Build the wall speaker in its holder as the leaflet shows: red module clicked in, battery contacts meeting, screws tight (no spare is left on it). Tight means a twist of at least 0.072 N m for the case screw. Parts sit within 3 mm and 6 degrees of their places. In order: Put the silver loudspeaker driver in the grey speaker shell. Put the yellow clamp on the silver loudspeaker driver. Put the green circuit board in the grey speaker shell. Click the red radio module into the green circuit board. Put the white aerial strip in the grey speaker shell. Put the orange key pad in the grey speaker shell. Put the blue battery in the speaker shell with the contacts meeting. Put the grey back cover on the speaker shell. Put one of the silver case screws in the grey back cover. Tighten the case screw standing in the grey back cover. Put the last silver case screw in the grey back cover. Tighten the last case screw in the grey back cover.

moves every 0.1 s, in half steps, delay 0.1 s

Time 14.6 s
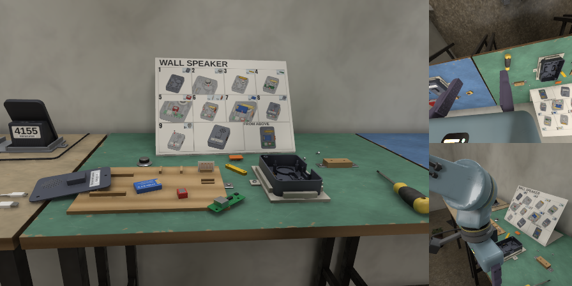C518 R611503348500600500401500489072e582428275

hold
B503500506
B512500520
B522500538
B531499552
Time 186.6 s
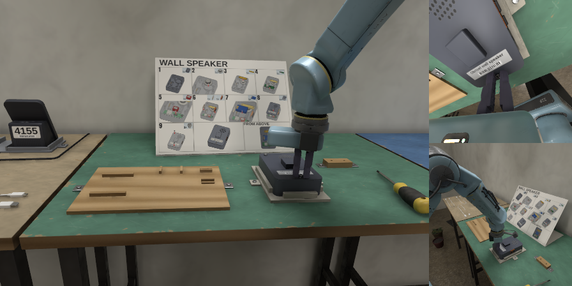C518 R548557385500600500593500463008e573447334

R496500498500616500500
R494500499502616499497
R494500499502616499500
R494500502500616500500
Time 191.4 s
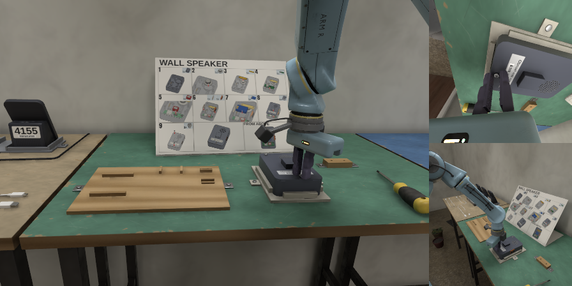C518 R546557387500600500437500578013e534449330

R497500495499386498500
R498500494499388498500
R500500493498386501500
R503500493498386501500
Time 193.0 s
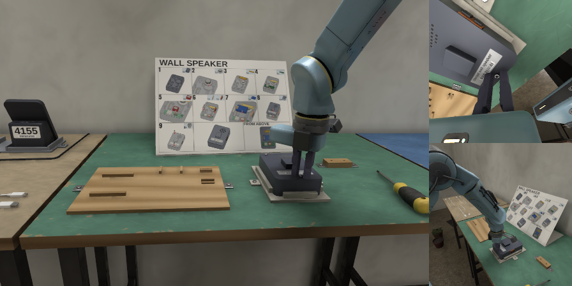C518 R548557385500600501585500447013e572446334

R499500506500436500500
R498500501500476500500
R500500500
hold
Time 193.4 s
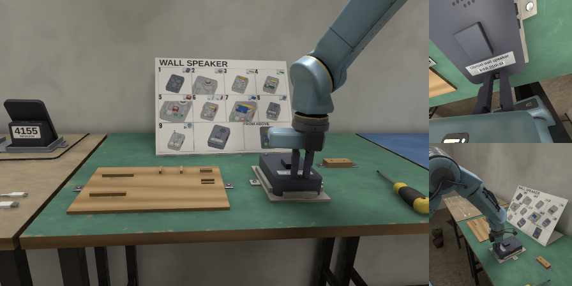C518 R548557385500600500600500495013e575448335

R500500500500508500487
R499500498500546500500
R498500497500586500500
R496500498500604500500
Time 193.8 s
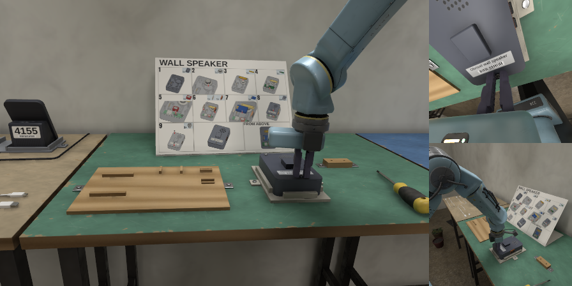C518 R548557385500600500598500481008e574447335

R496500498500608500500
R496500498502608499500
R496502498502608499500
R496502501500606500500
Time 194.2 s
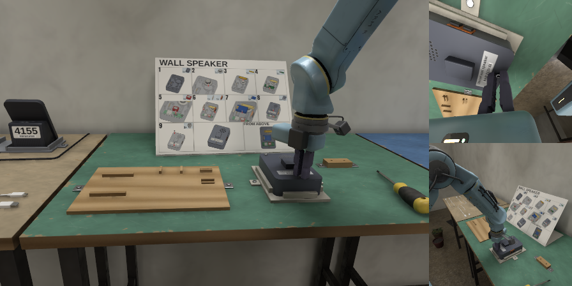C518 R548557385500600500554500416007e566446333

R496502501500606500500
R496502501502608499500
R494502502502608499500
R495502503500606500500
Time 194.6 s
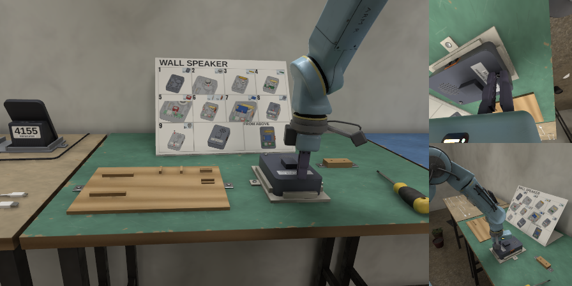C518 R547557384500600500475500403007e558445332

R496502505500608500500
R496502505500608500500
R496502505500606500500
R497502507500608500500
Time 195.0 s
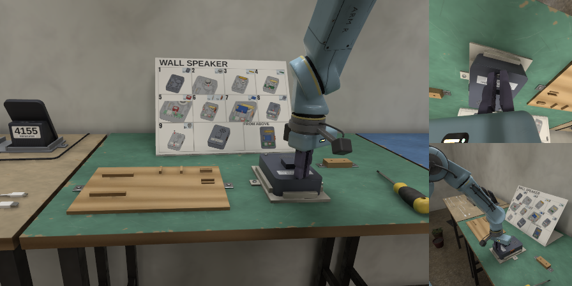C518 R546557385500600500413500451007e550445331

R499502506500608500500
R500502507502606499500e450512498
R502502506502606499500
R502502506500608500500
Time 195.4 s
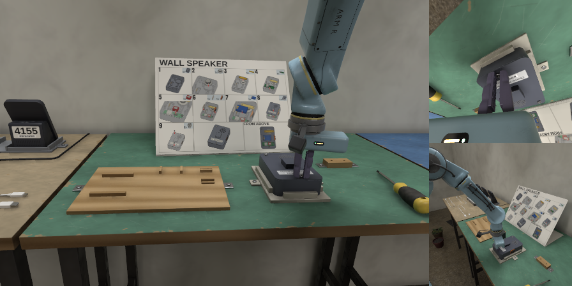C518 R546557386500600500405500531007e541447330

R502502506500608500500
R502502503500606500500
R502502503500608500500
R504502502502606499500
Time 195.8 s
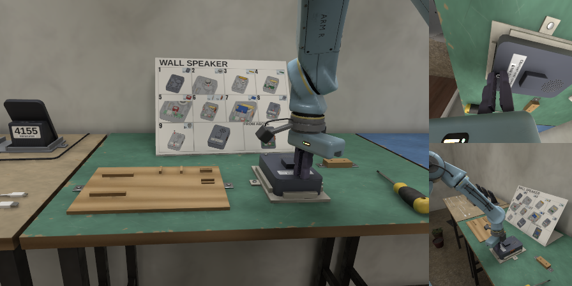C518 R546557386500600500458500591007e531450330

R504502502502606499500
R503502500500608500500
R504502499500608500500
R503502498502610499500
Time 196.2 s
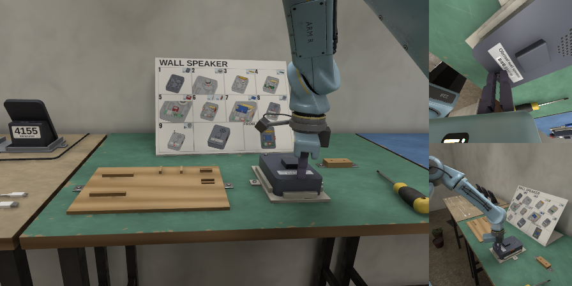C518 R547557386500600500536500593008e521455329

R503502498502600499500
R502502499500562500500
R502502499500522500500
hold
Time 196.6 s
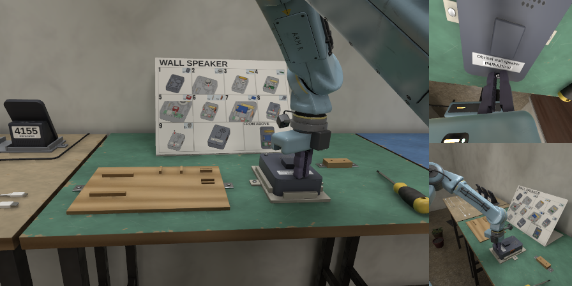C518 R548557386500600499587500550007e512461329

R500502500
hold
R500502500502502499500
R500502500502506499500
R500502500500510500500
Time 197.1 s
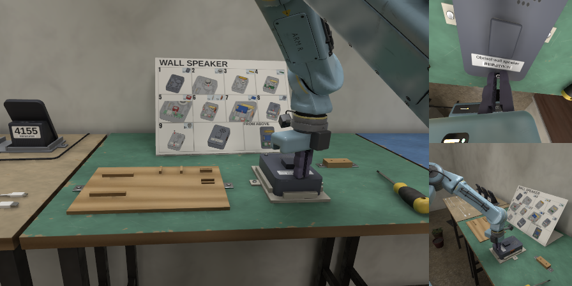C518 R548557386500600500588500547007e512462329

R500502500500514500500
R500502500500516500500
R502502499500518500500
R502502499500520500500
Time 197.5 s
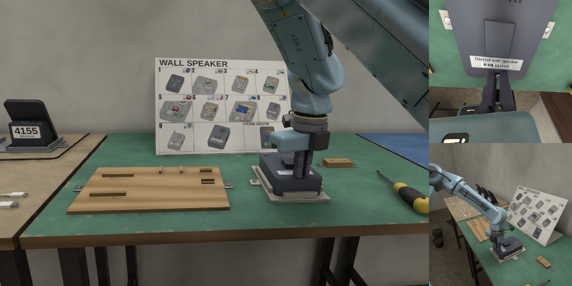C518 R548557386500600500592500539007e510463329

R502502499500522500500
R500502500500522500500
R500502500500522500500
R500502500500518500500
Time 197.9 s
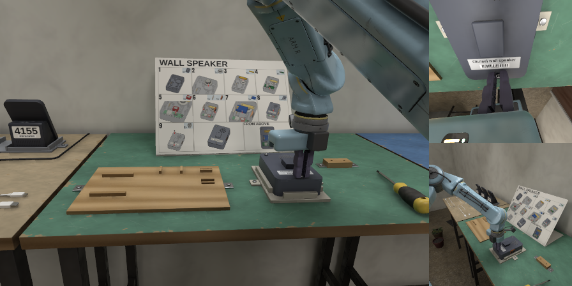C518 R548557386500600500597500524007e508464329

R500500500500496500500
hold
hold
hold
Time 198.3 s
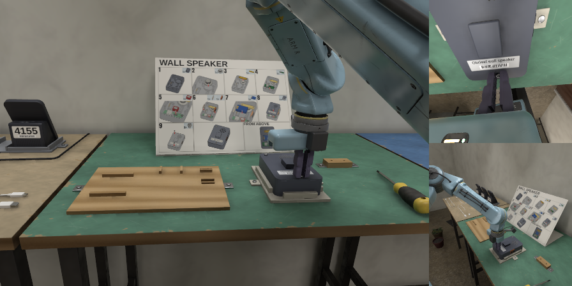C518 R548557386500600500598500521007e508465329

hold
R500500500500498500510
R500500500500498500507
R500500500500500500500
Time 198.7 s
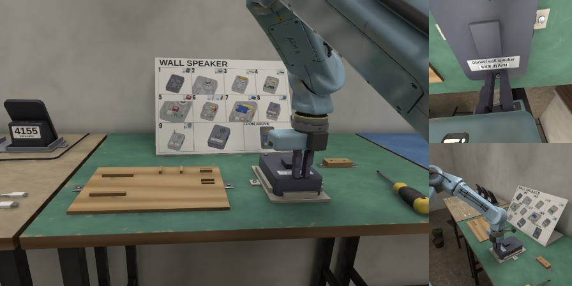C518 R548557386500600500598500522015e508465329

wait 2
R501500502
R503492500
R503464500
R503434500500500500526
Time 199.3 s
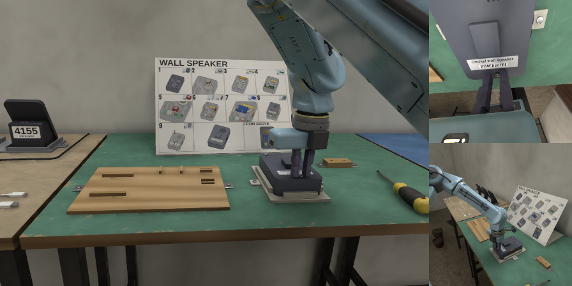C518 R548556386500600500598500522014e508464329

R500406500
R500396500
R500410500
R501438502
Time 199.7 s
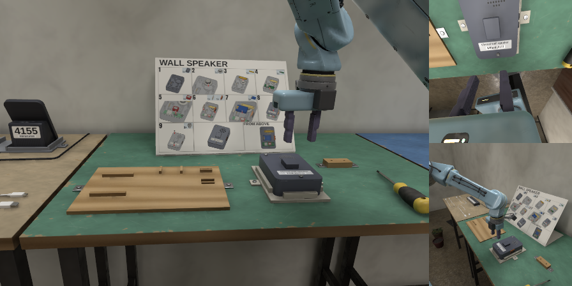C518 R548535386500600500598500522040e512455321

R500470500
R500492500
hold
hold
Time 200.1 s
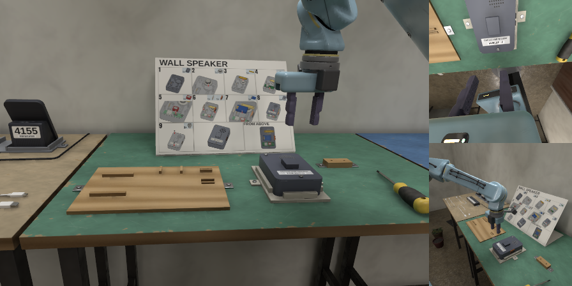C518 R548530386500600500598500522040e514451318

hold
hold
hold
hold
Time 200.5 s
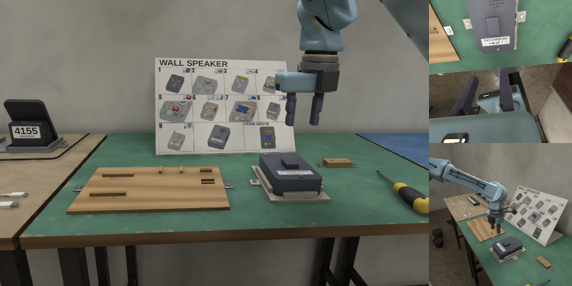C518 R548530386500600500598500522040e514452318

hold
hold
hold
hold
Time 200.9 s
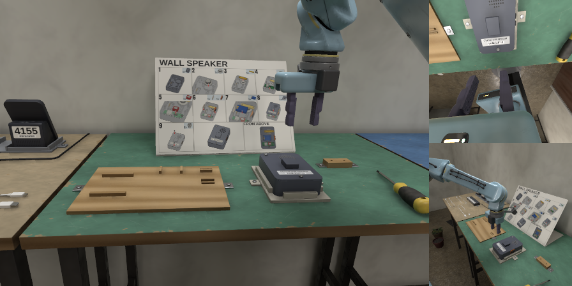C518 R548530386500600500598500522040e514452318

done
